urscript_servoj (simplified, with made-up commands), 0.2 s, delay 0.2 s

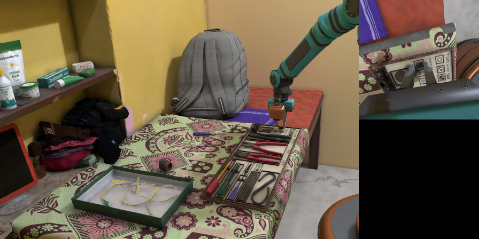R joints 81 16 116 0 48 -132, 158 -644 37, 0 0 -100, -77 64 0, 24. Base. Camera 931 830 725, -18 -91 -36, -97 23 -8
servoj([1.4221, 0.2858, 2.0203, 0.0041, 0.8340, -2.3060])
rq_move(200)
set_base([0.000, 0.000, 0.0000])

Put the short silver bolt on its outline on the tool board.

servoj([1.3533, 0.2959, 1.8787, -0.0316, 0.9324, -2.2996])
rq_move(194)
set_base([0.000, 0.000, 0.0003])
